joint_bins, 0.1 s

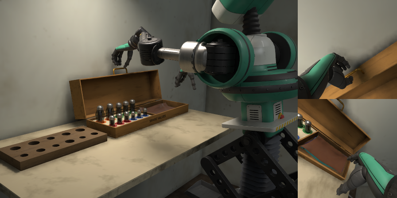R joints 41 52 -25 122 46 -87 35, 509 -224 944, 1 0 -100, 100 10 1, 96, tips 15 -10 124, 21 102 125, 4 105 126, -13 104 122, -27 99 105. L joints 98 6 -74 52 39 -68 53, 750 22 1056, 27 3 -96, -96 -9 -27, 27, tips 15 -26 124, 21 -67 125, 4 -69 125, -12 -70 122, -28 -72 109. Torso joints 226. Base. Camera -437 1055 1209, 67 -71 -21, -72 -69 2

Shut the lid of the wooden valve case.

119 139 140 132 137 132 126 255 128 128 128 128 128 128 128 128 128 128 128 128 128 128 128 127 128 128 128 128 129 128 79 128 128 128 128 128 128 128 128 128 128 128 128 128 128 128 128 128 128 128
